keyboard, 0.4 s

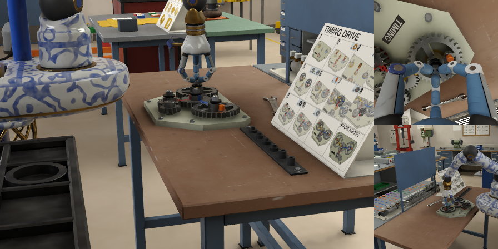R 21 386 1793, 0 100 0, 86 0 51, 14, tips 0 -15 132, 13 7 132, -13 7 132. Base. Camera 452, -1 28 96, 100 3 0

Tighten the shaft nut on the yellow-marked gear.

> e48 x14
